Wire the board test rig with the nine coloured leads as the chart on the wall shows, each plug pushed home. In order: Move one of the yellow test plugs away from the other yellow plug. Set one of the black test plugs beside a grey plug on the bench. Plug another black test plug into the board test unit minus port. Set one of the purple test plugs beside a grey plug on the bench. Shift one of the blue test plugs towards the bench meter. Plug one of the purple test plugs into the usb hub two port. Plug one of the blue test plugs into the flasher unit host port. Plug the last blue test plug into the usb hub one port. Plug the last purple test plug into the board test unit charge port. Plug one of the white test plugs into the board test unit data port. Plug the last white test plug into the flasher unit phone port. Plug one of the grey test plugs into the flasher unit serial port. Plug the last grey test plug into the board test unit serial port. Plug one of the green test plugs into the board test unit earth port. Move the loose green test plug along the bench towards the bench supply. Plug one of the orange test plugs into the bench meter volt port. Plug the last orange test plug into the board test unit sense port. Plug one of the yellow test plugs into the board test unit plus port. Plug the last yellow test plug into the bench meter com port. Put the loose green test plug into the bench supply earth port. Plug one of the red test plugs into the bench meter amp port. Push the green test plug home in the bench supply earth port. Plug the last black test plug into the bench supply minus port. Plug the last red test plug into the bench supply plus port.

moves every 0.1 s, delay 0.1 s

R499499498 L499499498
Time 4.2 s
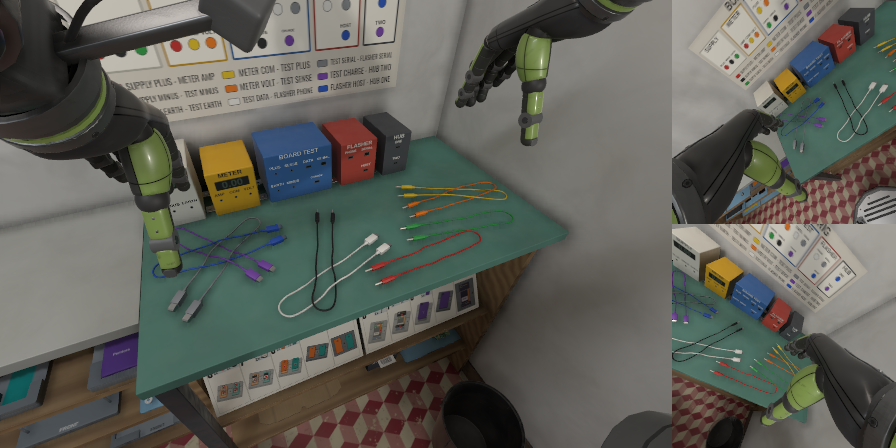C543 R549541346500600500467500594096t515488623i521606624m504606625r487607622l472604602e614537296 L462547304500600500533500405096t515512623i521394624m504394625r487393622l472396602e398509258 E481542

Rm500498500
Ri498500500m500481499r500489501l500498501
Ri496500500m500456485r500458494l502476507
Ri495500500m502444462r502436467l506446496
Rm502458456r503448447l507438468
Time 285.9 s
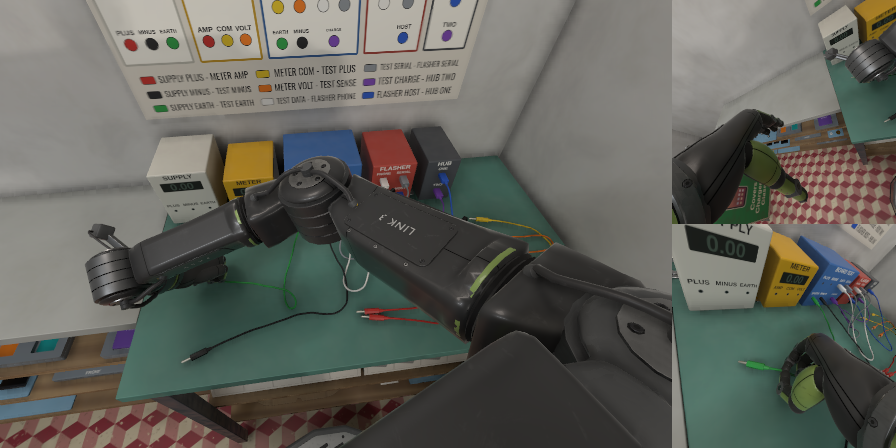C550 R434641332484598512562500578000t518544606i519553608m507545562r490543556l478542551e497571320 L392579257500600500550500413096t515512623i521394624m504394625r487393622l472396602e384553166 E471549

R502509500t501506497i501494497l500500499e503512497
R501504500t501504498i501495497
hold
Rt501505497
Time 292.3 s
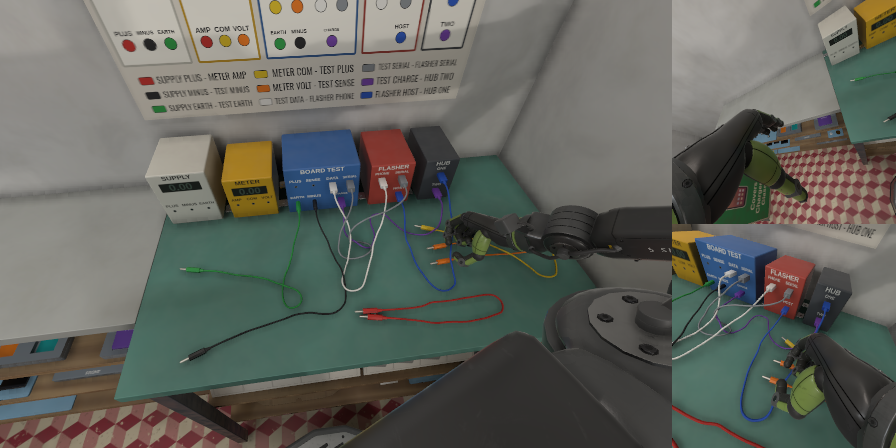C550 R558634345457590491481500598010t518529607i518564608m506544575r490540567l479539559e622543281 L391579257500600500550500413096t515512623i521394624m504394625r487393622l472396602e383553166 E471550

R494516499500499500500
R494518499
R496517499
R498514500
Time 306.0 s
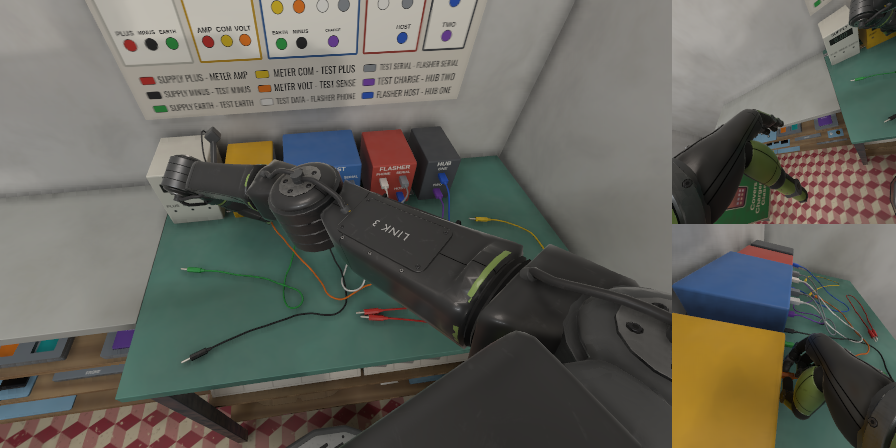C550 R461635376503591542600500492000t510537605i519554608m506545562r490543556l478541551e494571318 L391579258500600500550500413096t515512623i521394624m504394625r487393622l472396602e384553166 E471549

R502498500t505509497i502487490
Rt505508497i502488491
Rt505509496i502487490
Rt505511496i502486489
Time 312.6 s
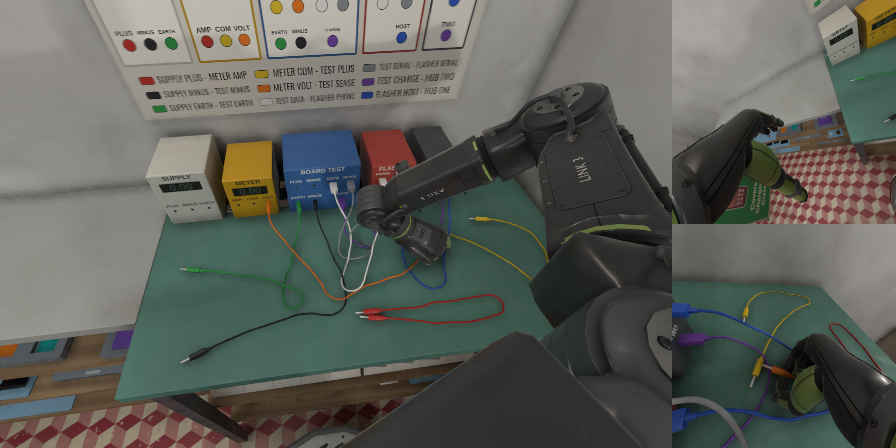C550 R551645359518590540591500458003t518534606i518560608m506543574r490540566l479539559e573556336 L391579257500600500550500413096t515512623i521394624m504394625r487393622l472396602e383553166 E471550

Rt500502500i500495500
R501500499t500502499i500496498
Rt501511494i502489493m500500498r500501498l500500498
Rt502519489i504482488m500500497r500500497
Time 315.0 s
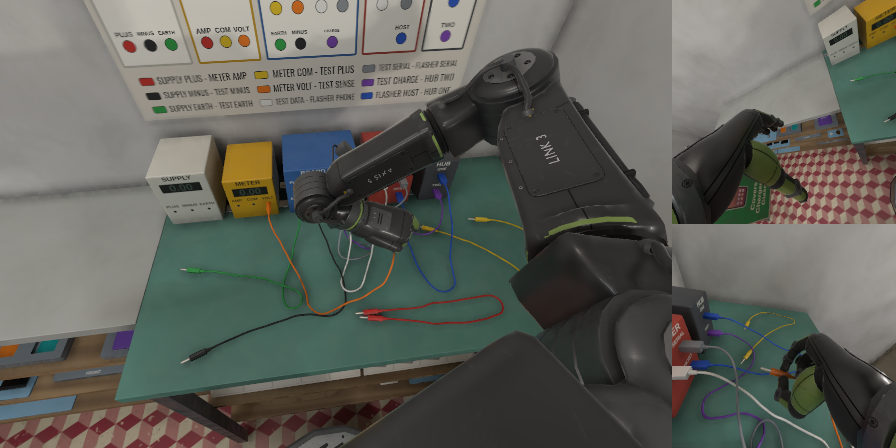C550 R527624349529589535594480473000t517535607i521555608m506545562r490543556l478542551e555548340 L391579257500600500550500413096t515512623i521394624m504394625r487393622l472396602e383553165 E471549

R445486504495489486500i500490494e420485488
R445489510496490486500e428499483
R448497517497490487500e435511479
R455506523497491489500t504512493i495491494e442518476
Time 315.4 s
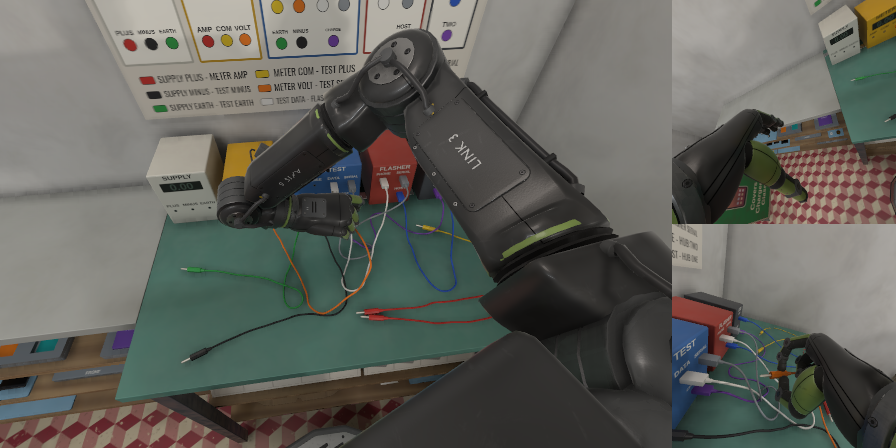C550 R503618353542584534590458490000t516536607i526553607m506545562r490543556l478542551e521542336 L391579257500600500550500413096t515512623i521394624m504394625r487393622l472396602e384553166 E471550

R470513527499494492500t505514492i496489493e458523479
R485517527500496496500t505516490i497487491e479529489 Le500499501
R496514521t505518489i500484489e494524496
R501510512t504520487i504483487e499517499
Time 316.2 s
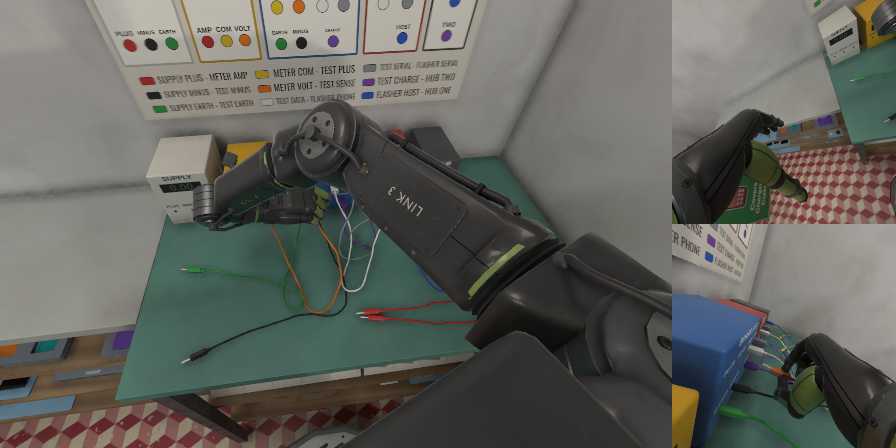C550 R490625366548580536586449498000t518536606i519554608m506545562r490543555l478542551e503557327 L391579257500600500550500413096t515512623i521394624m504394625r487393622l472396602e384553165 E471549

Rm500500501
Rt501510495
R503500500
hold
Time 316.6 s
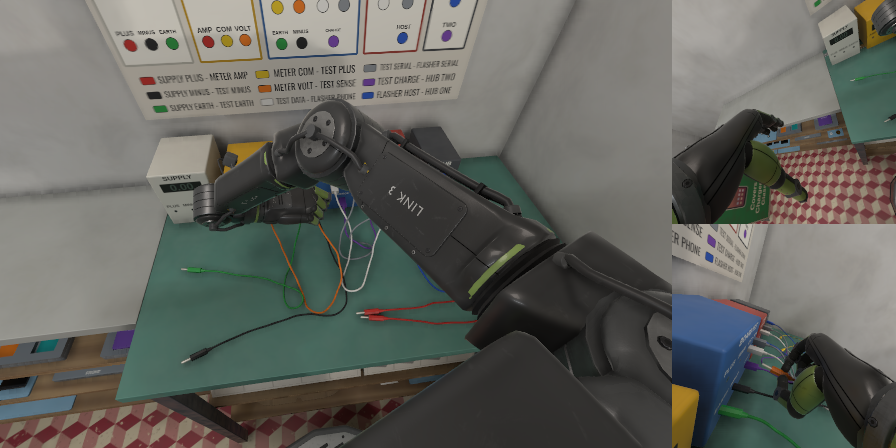C550 R491625366548580537586449498000t519535606i519555608m506545562r490544555l478542551e503557327 L391579257500600500550500413096t515512623i521394624m504394625r487393622l472396602e384553165 E471549

hold
hold
R502500503500497500500
R502500506499493500500
R502499507499492500500
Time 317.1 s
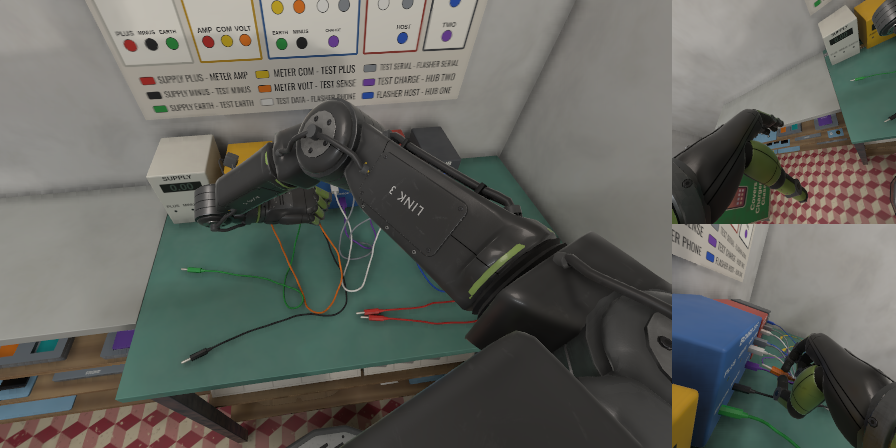C550 R491626367547580538586449500000t518535606i519555608m506545563r490544555l478542551e503556328 L391579257500600500550500413096t515512623i521394624m504394625r487393622l472396602e384553165 E471549

R502499507499492500500e505499504
R502500508499492500500e508501505
R502500507499493500500e506501504
R501499507500496500500
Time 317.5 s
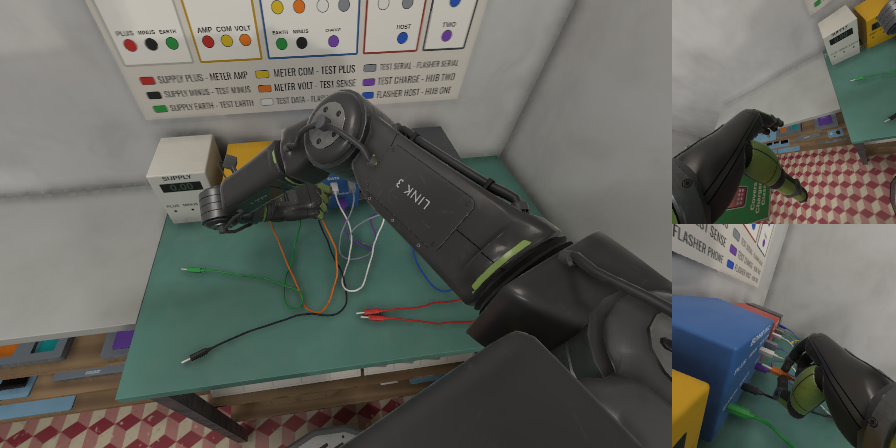C550 R491625370542580542585449512000t518535606i519555608m506545563r490544555l478542551e506555330 L391579257500600500550500413096t515512623i521394624m504394625r487393622l472396602e384553165 E471549

R501499506
R501500503
hold
hold
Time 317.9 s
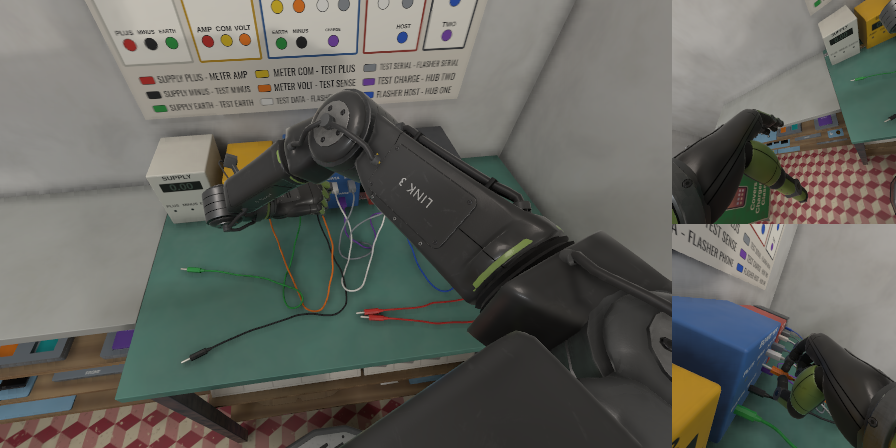C550 R491626373541580543585449515000t518535606i519555608m506545563r490544555l478542551e507555330 L391579257500600500550500413096t515512623i521394624m504394625r487393622l472396602e384553165 E471549

hold
hold
Rt500510495i502490494r500499500
R501499499
hold
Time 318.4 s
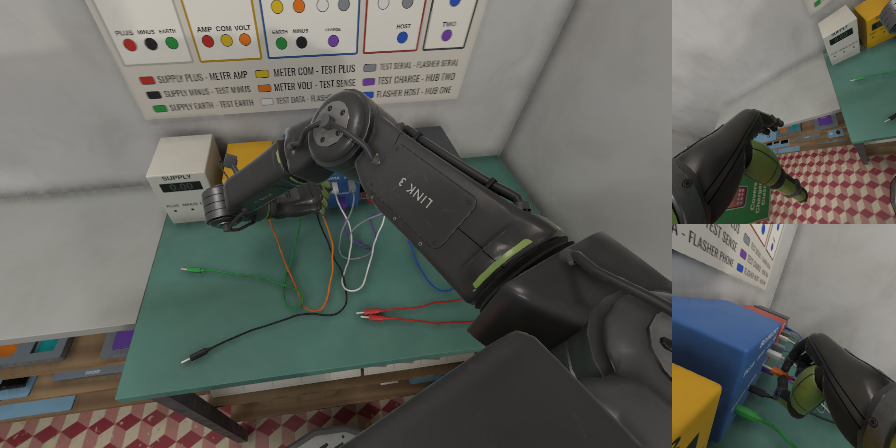C550 R491626373541580543585449515000t518535606i520555608m506545563r490543555l478542551e507555330 L391579257500600500550500413096t515512623i521394624m504394625r487393622l472396602e384553165 E471549

hold
hold
hold
hold
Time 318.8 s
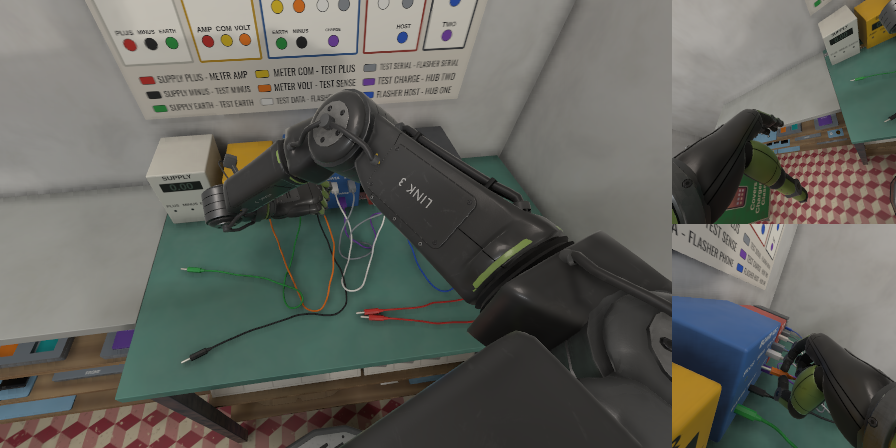C550 R491626373541580543585449515000t517535606i520555608m506546563r490543555l478542551e507555330 L391579257500600500550500413096t515512623i521394624m504394625r487393622l472396602e384553165 E471549

hold
hold
hold
hold
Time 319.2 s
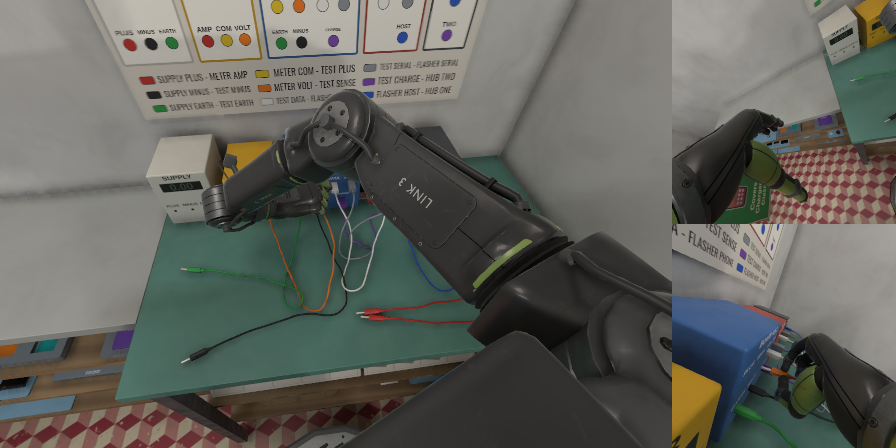C550 R491626373541580543585449515000t517536606i520555608m506546563r490543555l478542551e507555330 L391579257500600500550500413096t515512623i521394624m504394625r487393622l472396602e384553165 E471549

hold
hold
hold
hold
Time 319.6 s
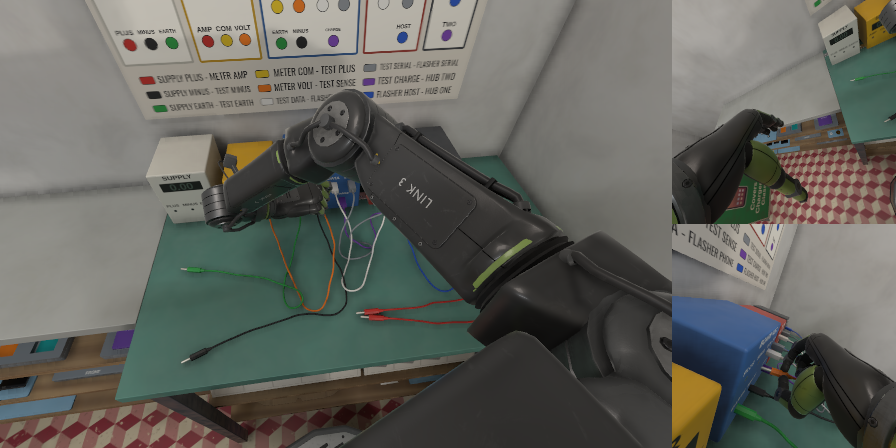C550 R491626373541580543585449515000t517536606i520554608m506546563r490543555l478542551e507555330 L391579257500600500550500413096t515512623i521394624m504394625r487393622l472396602e384553165 E471549

hold
hold
R501499497500503501500
R501499494501507501500
R502499493502509501500
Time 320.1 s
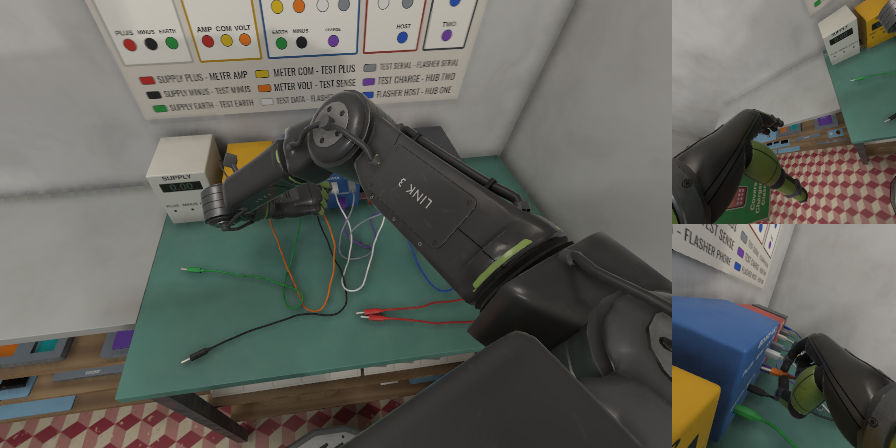C550 R491626372542581542585449512000t517536606i520555608m506546563r490543555l478542551e507555330 L391579257500600500550500413096t515512623i521394624m504394625r487393622l472396602e384553165 E471550

R502499494502508501500
R501498498501505500500
R501499502
hold
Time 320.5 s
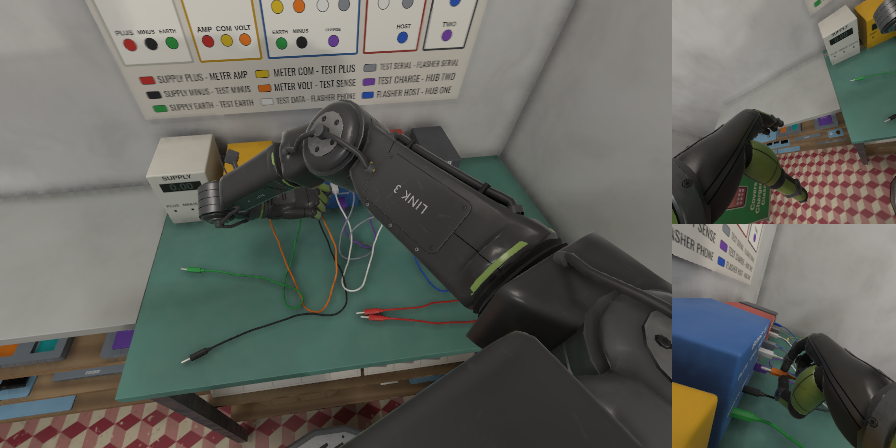C550 R491625370546580539586450502000t517535606i520555608m506546563r490543555l478542551e505558329 L391579257500600500550500413096t515512623i521394624m504394625r487393622l472396602e384553165 E471549

hold
hold
R501499501502500501500
R501499502
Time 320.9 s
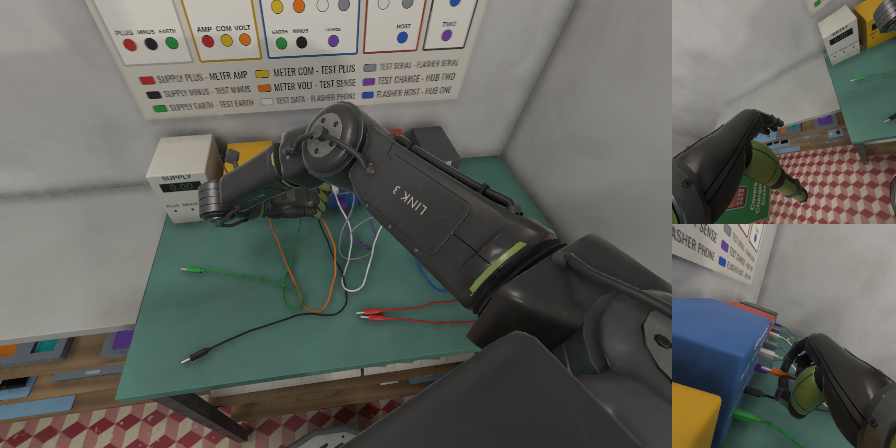C550 R491626371545580540586450502000t517535606i520555608m506546563r490543555l478542551e505558328 L391579257500600500550500413096t515512623i521394624m504394625r487393622l472396602e384553165 E471549

R501499507501501500500
R500499511
R499498508
R500498504
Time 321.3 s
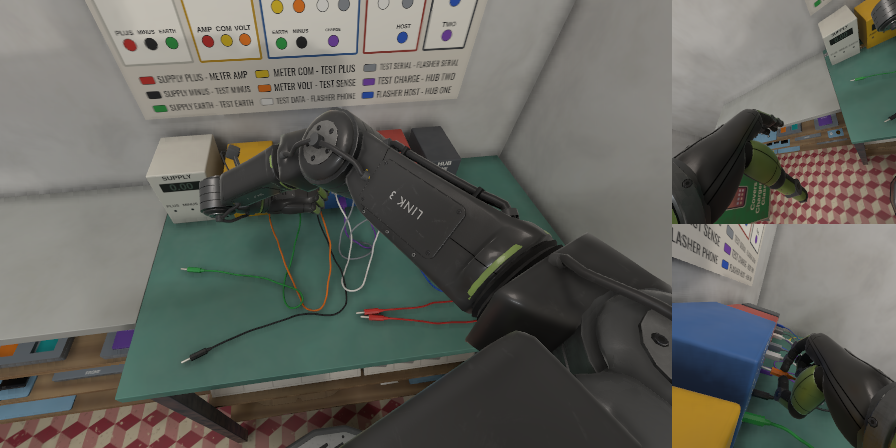C550 R490625374546579540587450500000t517535607i520555608m506546563r490543555l478542551e504560328 L391579257500600500550500413096t515512623i521394624m504394625r487393622l472396602e384553165 E471550

R501498502
R501497502
hold
Rt503512494i501488492
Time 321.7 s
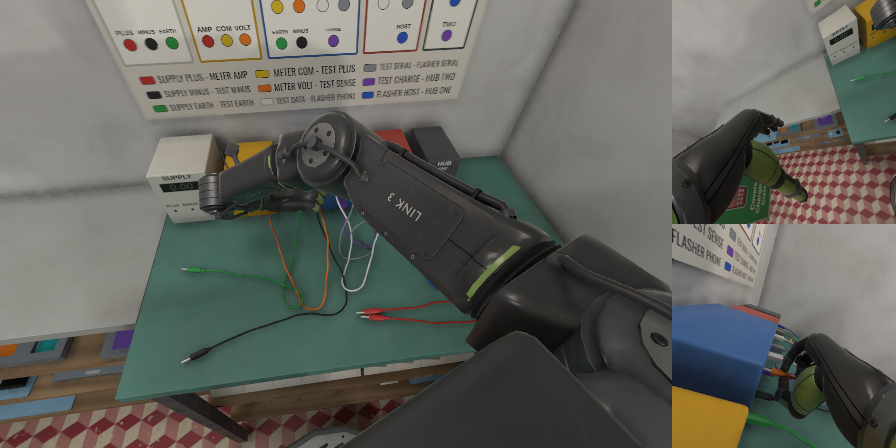C550 R490625375546579540587450501000t516535607i520555608m506546563r490543555l478542551e503560327 L391579257500600500550500413096t515512623i521394624m504394625r487393622l472396602e384553166 E471550

Rt504514492i502486490
Rt504516490i502484488
Rt504518489i503483487
Rt504520487i504481485
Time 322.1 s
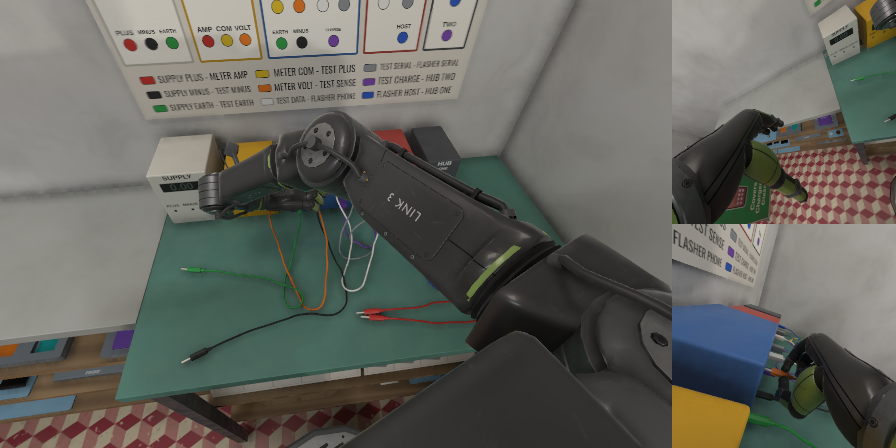C550 R490625375546579540587450501000t516535606i519554608m506546563r490543555l478542551e503560327 L391579257500600500550500413096t515512623i521394624m504394625r487393622l472396602e384553166 E471549

Rt504521487
R502498502500499500500
R502498504499499500500
R502498505
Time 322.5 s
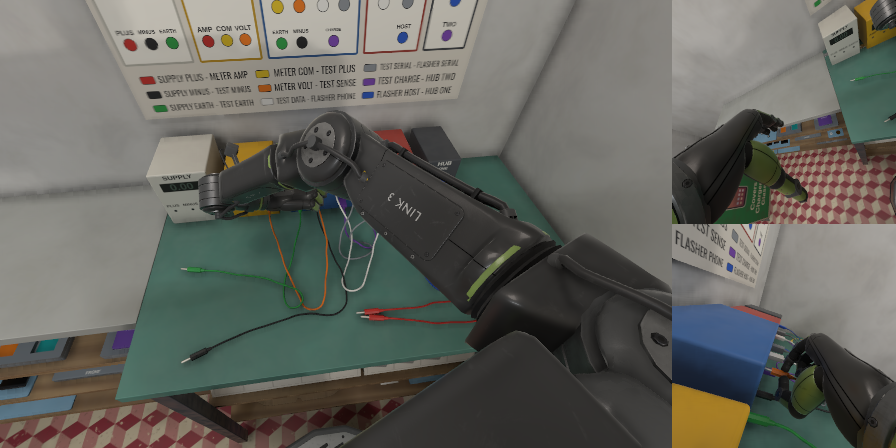C550 R490625376545579541586450502000t516536606i519555608m506546563r490543555l478542551e503560327 L391579257500600500550500413096t515512623i521394624m504394625r487393622l472396602e384553166 E471549

R501498506
R501499506e499508499
R501498506e501509500
R501498507
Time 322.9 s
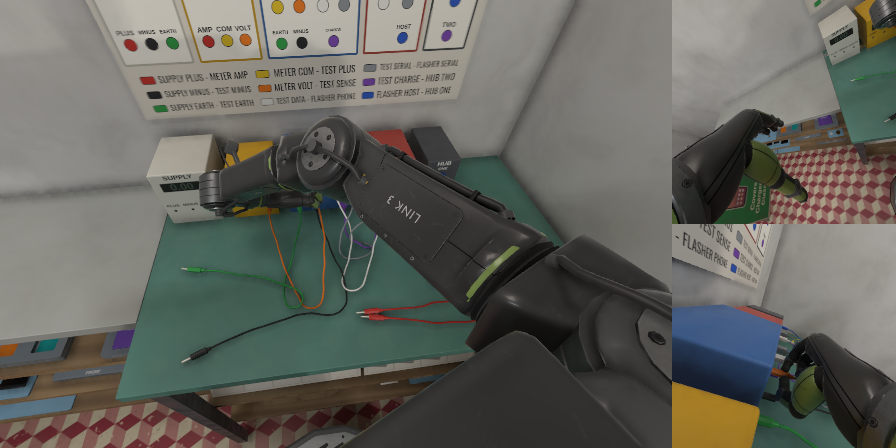C550 R489625378545580540586450502000t516536606i519555608m506546563r490543555l478542551e503562327 L391579257500600500550500413096t515512623i521394624m504394625r487393622l472396602e384553166 E471549

R501499508
R501499509
R501499510e500506498
Re501506499
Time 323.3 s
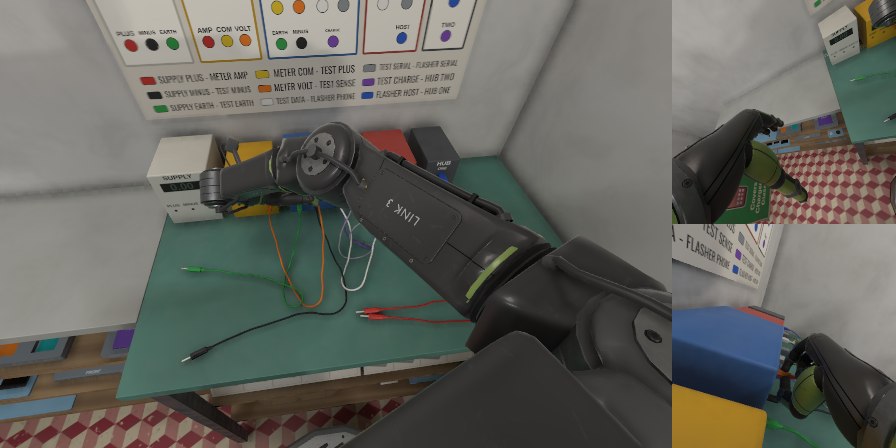C550 R489625380545580540586450502000t514536606i519555608m506546563r490543555l478542551e503564327 L391579258500600500550500413096t515512623i521394624m504394625r487393622l472396602e384553167 E471550

hold
R502499503
R503498500
R503498498
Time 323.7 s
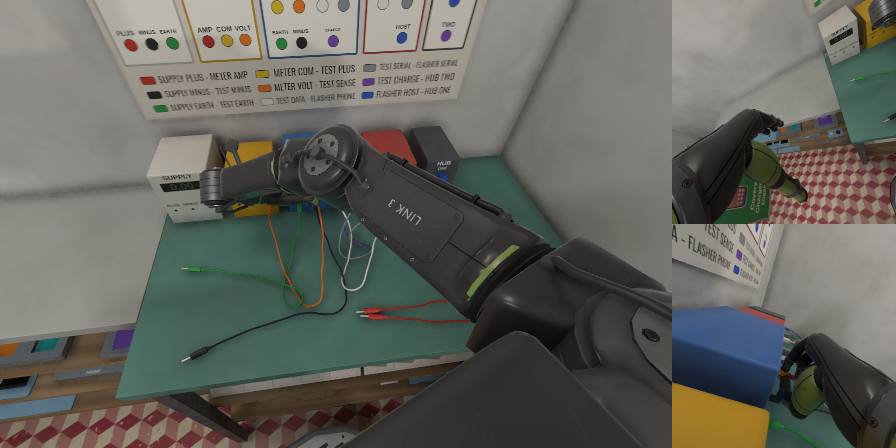C550 R489625380545580540586450502000t514536606i519555608m506546563r490543555l478542551e503565327 L391579258500600500550500413096t515512623i521394624m504394625r487393622l472396602e384553166 E471550

R503499498
hold
R502498501
hold
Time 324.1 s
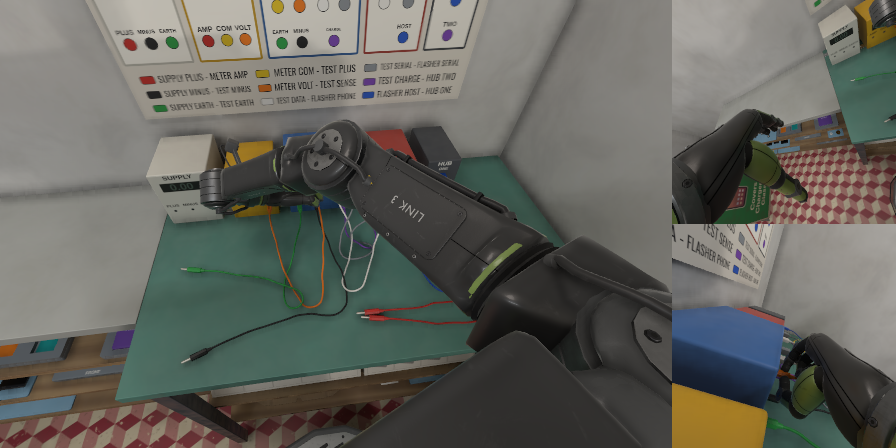C550 R489625378545580540586450502000t515536606i519554608m506546563r490543555l478542551e505563327 L391579257500600500550500413096t515512623i521394624m504394625r487393622l472396602e384553165 E471549

Rt506521487i504480484
hold
hold
R503499501502498501500
R504500501503496501500
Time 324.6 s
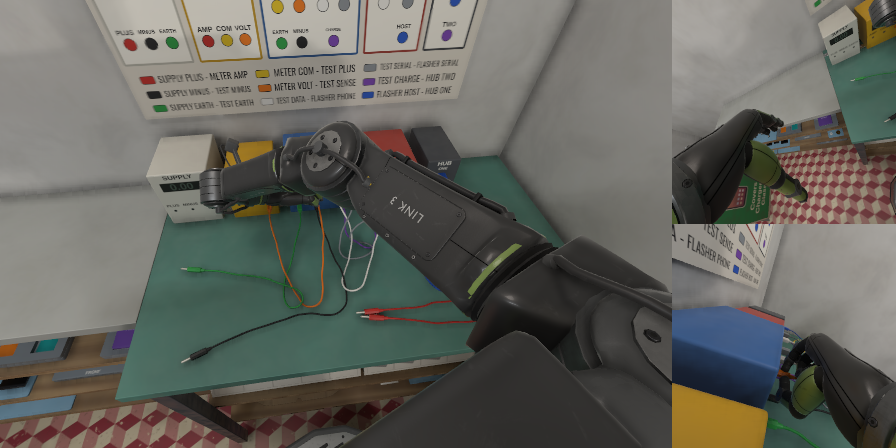C550 R489625379545580540586450502000t515536606i519554608m506546563r490543555l478542551e504564327 L391579257500600500550500413096t515512623i521394624m504394625r487393622l472396602e384553166 E471549

R504499503
R503499505
R502498507
R502498509
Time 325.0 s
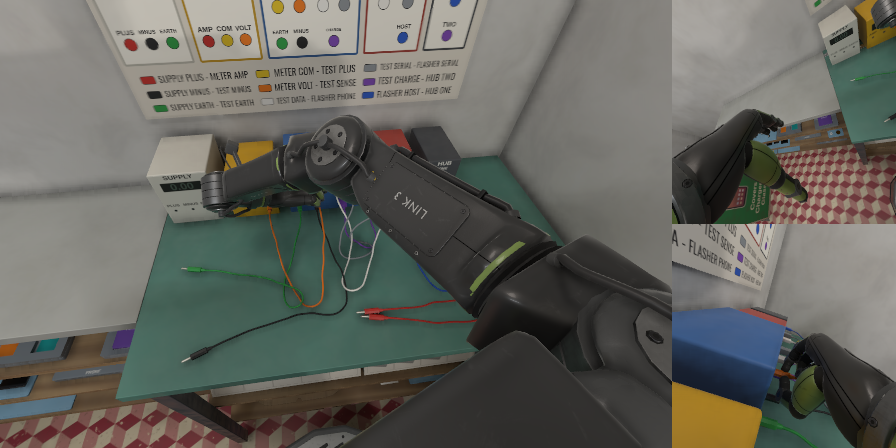C550 R489625379543579543586450504000t515536606i519554608m506546563r490543555l478542551e506563329 L391579257500600500550500413096t515512623i521394624m504394625r487393622l472396602e384553166 E471549

R502497510
R502497511t506521487i504481486
R502498511
R502499510
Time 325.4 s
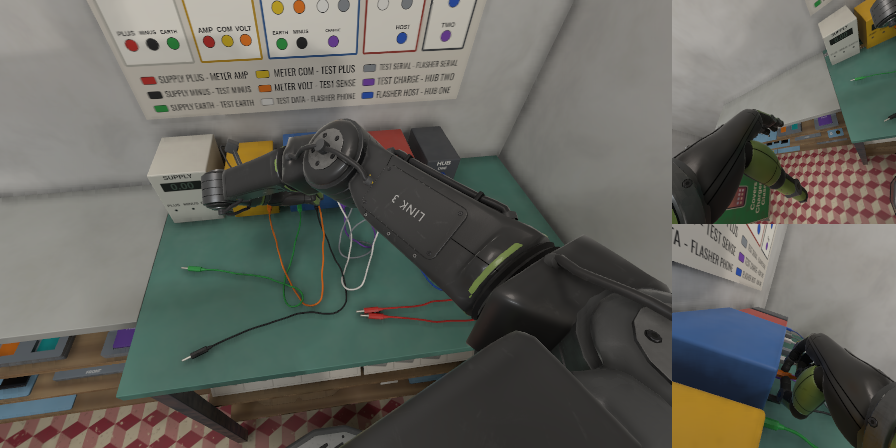C550 R489625381543579543586450505000t513536606i519555608m506546563r490543555l478542551e505564329 L391579258500600500550500413096t515512623i521394624m504394625r487393622l472396602e384553167 E471550

hold
R503500509
R502501509
hold
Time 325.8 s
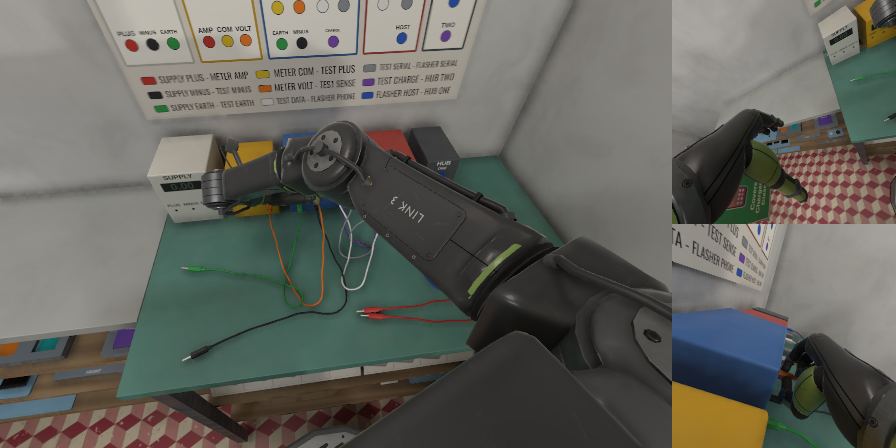C550 R489625381543579543587450504000t512537605i519555608m506546563r490543555l478542551e504564329 L392579258500600500550500413096t515512623i521394624m504394625r487393622l472396602e384553167 E471549

hold
R503500509
R503500506
R504500502
R504500500
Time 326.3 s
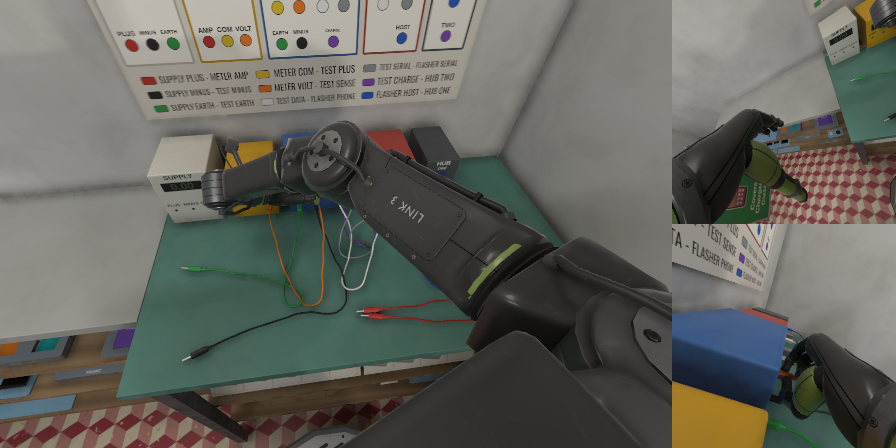C550 R489625381543579544587450504000t512537605i519555608m506546563r490543555l478542551e505564329 L392579258500600500550500413096t515512623i521394624m504394625r487393622l472396602e384553167 E471550

R504500500
R504499502
R503499503
hold
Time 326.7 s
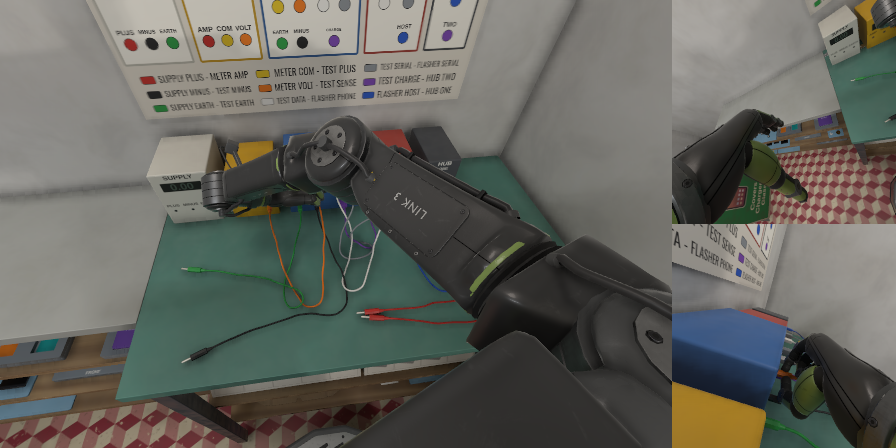C550 R489625380543579544587450504000t513536606i519555608m506546563r490543555l478542551e506563329 L392579258500600500550500413096t515512623i521394624m504394625r487393622l472396602e384553166 E471549

hold
hold
R504500503502500500500
R504501502503499501500
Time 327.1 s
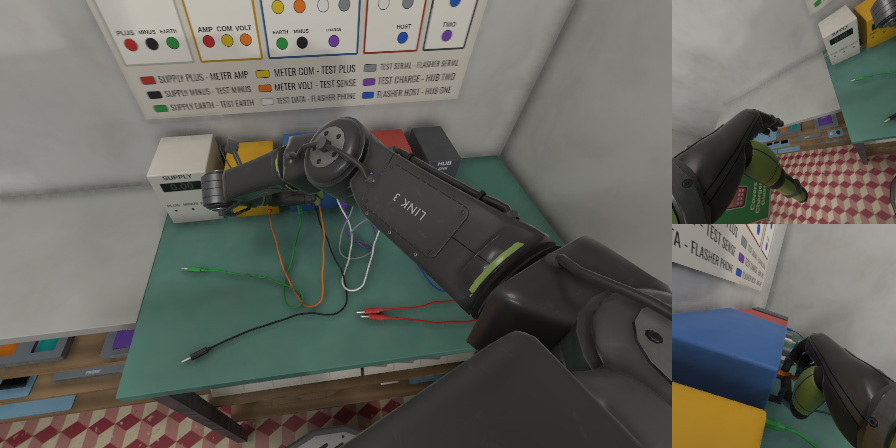C550 R489625380543579544587450504000t513536606i519555608m506546563r490543555l478542551e505563329 L392579258500600500550500413096t515512623i521394624m504394625r487393622l472396602e384553166 E471549

R504501505
R503500507501500500500
R503500509
R503500511
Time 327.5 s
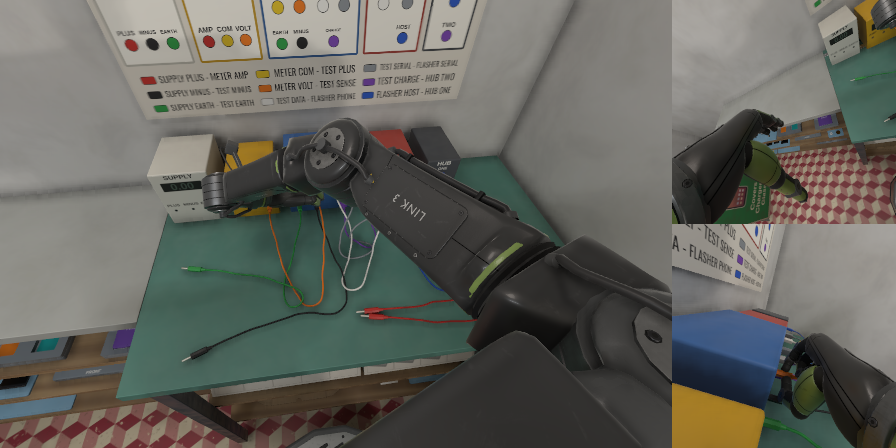C550 R489625381543578546587450504000t512537605i519555608m506546563r490543555l478542551e505563329 L392579258500600500550500413096t515512623i521394624m504394625r487393622l472396602e384553167 E471549

hold
hold
R504500506
R505500503
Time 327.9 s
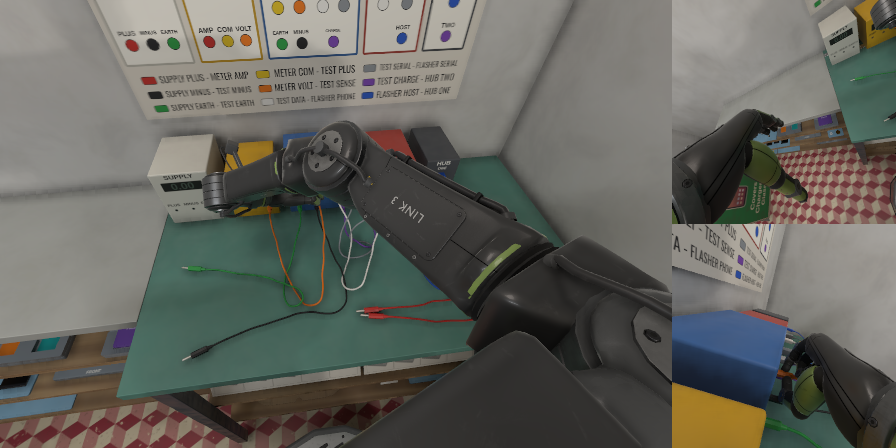C550 R489625381543578546587450504000t512537605i519555608m506546563r490543555l478542551e505564329 L392579258500600500550500413096t515512623i521394624m504394625r487393622l472396602e384553168 E471550

R505500502
R504500501
R504500503
R504500505
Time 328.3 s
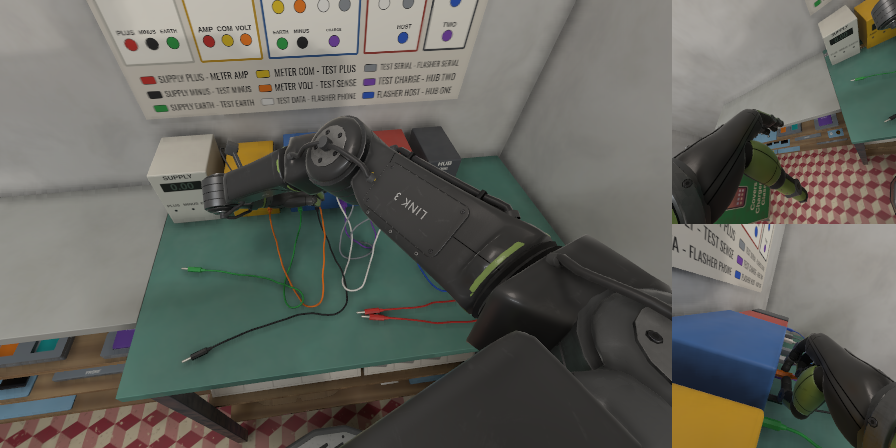C550 R489625380543578546587450504000t513536605i519555608m506546563r490543555l478542551e506563329 L392579258500600500550500413096t515512623i521394624m504394625r487393622l472396602e384553166 E471549

hold
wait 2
Rt505515491i503485489
Rt502505498i501494497
Rt500499500i500501500
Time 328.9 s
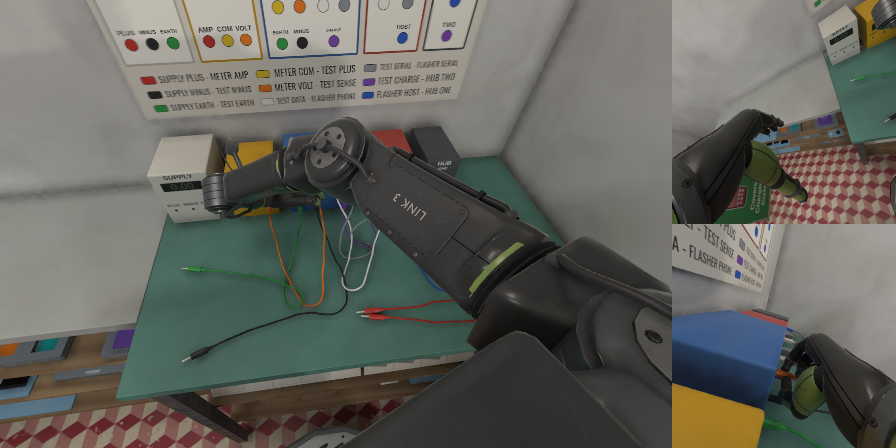C550 R489625381543578546587450504000t512536605i519554608m506546563r490543555l478542551e506563329 L392579258500600500550500413096t515512623i521394624m504394625r487393622l472396602e384553167 E471549

Rt500497500i499503500
Rt501495500i500505500
Rt503491501i499510500m500499505r500498504l500498504
Rt505491502m500498507r500499504l500499503
